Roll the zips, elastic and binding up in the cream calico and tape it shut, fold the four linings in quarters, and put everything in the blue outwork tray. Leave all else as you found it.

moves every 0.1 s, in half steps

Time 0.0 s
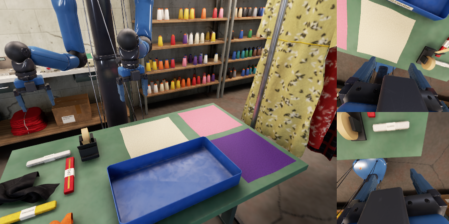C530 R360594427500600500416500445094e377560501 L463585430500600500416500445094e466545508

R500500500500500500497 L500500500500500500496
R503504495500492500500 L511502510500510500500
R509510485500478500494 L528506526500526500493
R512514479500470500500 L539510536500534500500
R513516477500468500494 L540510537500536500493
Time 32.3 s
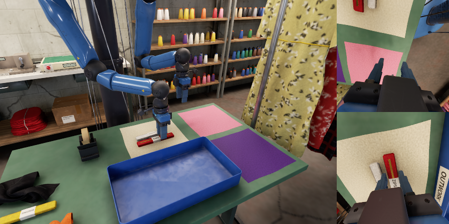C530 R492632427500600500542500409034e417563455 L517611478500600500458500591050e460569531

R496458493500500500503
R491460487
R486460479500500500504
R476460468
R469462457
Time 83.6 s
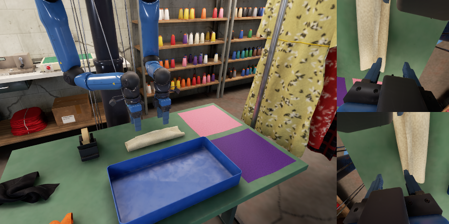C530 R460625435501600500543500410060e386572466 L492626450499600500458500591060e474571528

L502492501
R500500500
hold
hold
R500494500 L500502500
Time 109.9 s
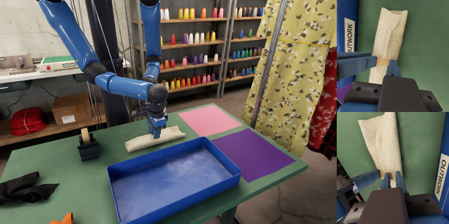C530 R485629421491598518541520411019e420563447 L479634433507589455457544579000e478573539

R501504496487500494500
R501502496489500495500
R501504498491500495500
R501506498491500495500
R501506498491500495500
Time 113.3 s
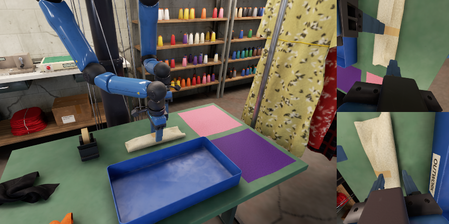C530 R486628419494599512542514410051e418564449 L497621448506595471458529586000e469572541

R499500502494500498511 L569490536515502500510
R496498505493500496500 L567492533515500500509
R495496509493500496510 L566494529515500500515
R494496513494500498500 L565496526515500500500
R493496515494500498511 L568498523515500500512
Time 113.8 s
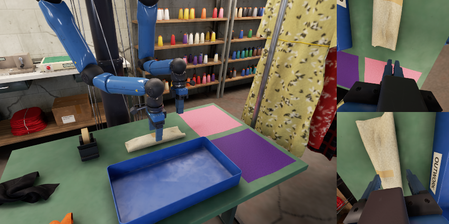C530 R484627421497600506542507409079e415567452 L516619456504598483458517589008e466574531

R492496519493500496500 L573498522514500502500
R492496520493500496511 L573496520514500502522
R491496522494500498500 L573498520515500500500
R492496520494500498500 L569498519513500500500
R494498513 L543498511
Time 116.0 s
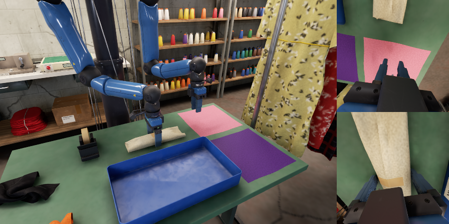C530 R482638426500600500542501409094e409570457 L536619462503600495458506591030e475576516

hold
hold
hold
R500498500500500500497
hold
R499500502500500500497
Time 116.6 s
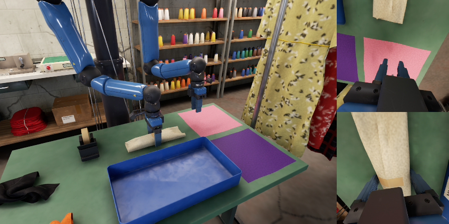C530 R482638426500600500542501409088e409570457 L536619462503600495458506591030e475576516

R499500502
R500500500500500500497
hold
R500500500500500500497
hold
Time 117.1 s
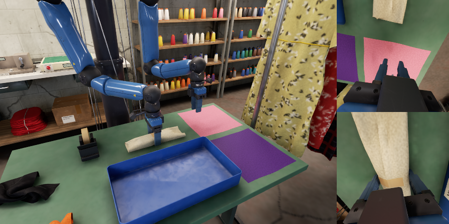C530 R482638426500600500542501409079e409570457 L536619462503600495458506591030e475576516

hold
hold
R500498500500500500497
hold
R499500502500500500497
hold
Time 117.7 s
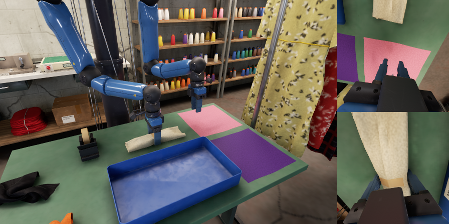C530 R482638426500600500542501409073e409570457 L536619462503600495458506591030e475576516

R498500499500500500497
hold
hold
hold
R500498500500500500497
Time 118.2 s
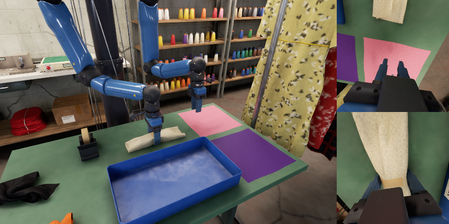C530 R482638426500600500542501409067e409570457 L536619462503600495458506591030e475576516

hold
R499500502500500500497
hold
hold
hold
R500500500500500500497
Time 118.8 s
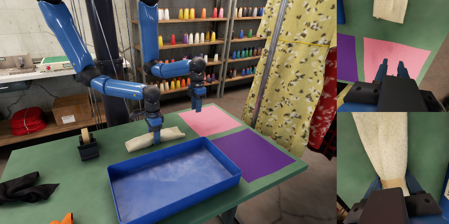C530 R482638426500600500542500409064e409570457 L536619462503600495458506591030e475576516

hold
R500500500500500500497
hold
R500500500500500500497
hold
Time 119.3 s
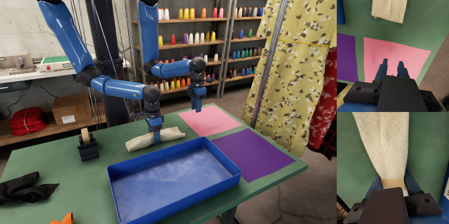C530 R483637426500600500542500409059e409570457 L536619462503600495458506591030e475576516

R498504501
R498504499500500500508 L500500500
R500504500
hold
hold
hold
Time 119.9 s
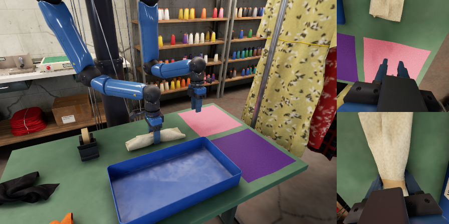C530 R482637427500600501542501409060e409570457 L535619462503600495458506591030e475576516

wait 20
R498502499
R498494499
R501486498
R501478496
R501474496
R501472496
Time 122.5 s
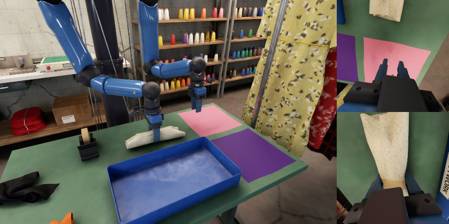C530 R482633426500600501542501409060e409570457 L536619462503600495458506591030e475576516

R504472495
R504470493
R505468489
R505466483
R506464479
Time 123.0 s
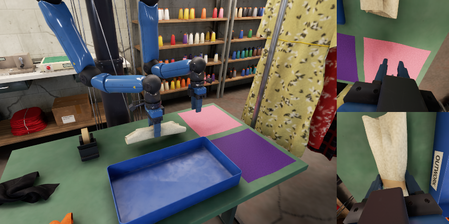C530 R484625423500600500542501409060e411569455 L536619462503600495458506591030e475576516

R508464475
R511462470
R512458466
R510460467
R506476481
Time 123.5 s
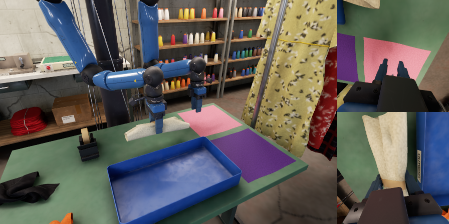C530 R486615415500600501542501409060e416566451 L536619462503600495458506591030e475576516

R502492494
hold
hold
hold
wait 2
R498498499
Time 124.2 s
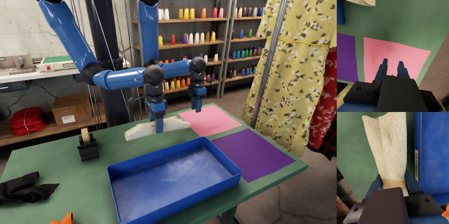C530 R487614414500600501542501409059e416566450 L536619462503600495458506591030e475576516

R496498501 B501502500
R492498500 B501504500
R490500499 B502506500
R488500498 B502506500
R485498500 B503508500
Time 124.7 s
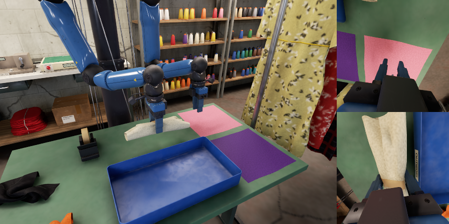C530 R486614414500600500542501409059e417567451 L538619462503600495458506591030e477576517

R482498499 B503509500
R478500497 B504510499
R478500497 B504511499
R475500499 B504512500
R473500498 B504513500
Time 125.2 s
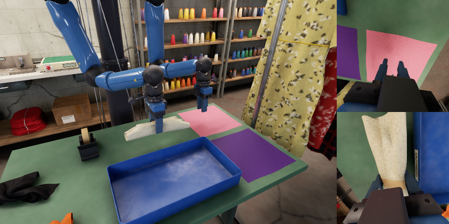C530 R486614414500600501542501409059e418569453 L544619462503600495458506591030e483576517

R471498498 B504513500
R470498497 B505514500
R470498497 B505515500
R470500497 B505515499
R470500497 B505515499
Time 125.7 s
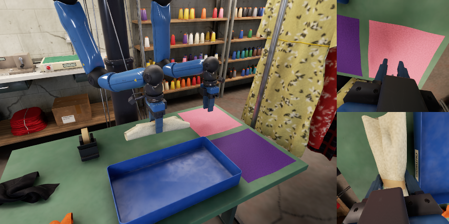C530 R486614414500600501542501409059e420571456 L552619463503600495458506591030e492576518

R468498496 B506516500
R467498498 B506516500
R470500497 B505515499
R470500497 B505514499
R470498497500498500500 B505514500
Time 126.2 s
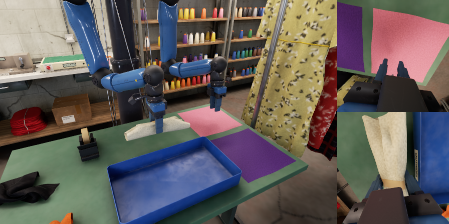C530 R486614414500600501542501409059e423573459 L561619464502600495459506591030e501576519

R470498497 B505514500
R473500498 B504513500
R475500499 B504512500
R478498497 B504511500
R478498497 B504510499
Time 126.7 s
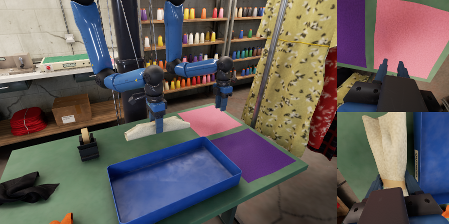C530 R487614414500600500542501409059e426574462 L568619465502600495459506591030e508576520

R480500498 B503509499
R484500499 B502508500
R485498500 B502507500
R489498501 B502505500
R492498500 B501504500
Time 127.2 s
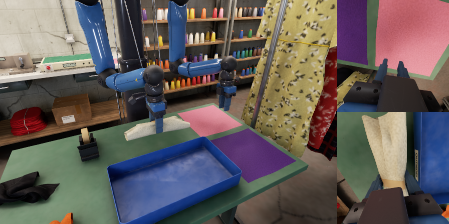C530 R487614414500600500542501409059e427575464 L573619465503600495459506591030e512576520

hold
hold
hold
R509496476
R519496449498500499500
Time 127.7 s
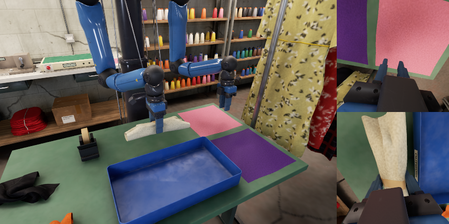C530 R487613412500600500542501409059e429574463 L573618465503600495459506591030e513576520

R524496440496500499500
R524496440
R524496442497500497500
R521498444
R521498444496500499500
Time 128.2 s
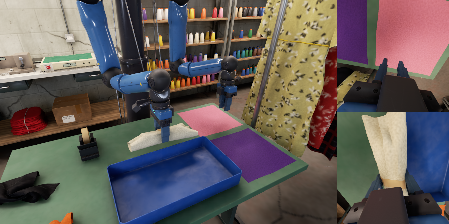C530 R494613396501600498542498409059e438571452 L573619465503600495459506591030e513576520

R523498444496500499500
R524500442496500499500
R525500438494500498500
R525502437495500496500
R525504437495500496500
